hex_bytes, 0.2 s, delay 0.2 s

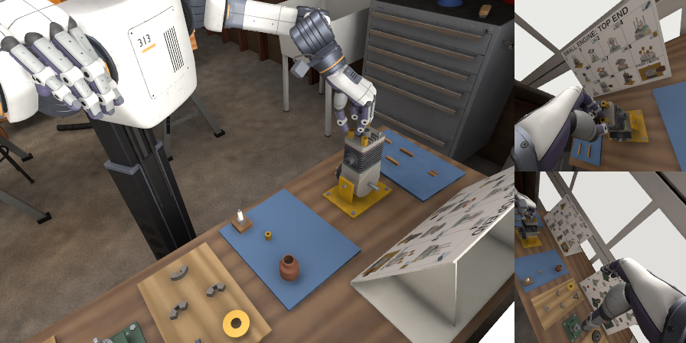R -240 174 362, 0 100 0, 91 0 -41, 96, tips 15 -12 123, 21 106 124, 4 106 125, -13 107 122, -28 104 102. L 168 449 623, 0 100 1, -86 0 51, 4, tips 15 -33 125, 15 -61 126, 6 -44 74, -10 -40 66, -21 -39 60. Base. Camera 668, -7 67 74, 99 10 0

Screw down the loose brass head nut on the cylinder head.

80080080080080080000080080080080080080080080080080080080080080080080080280A7EA807CB9FFF8017C77FC8028387F28008008008008007F180D800800800800800
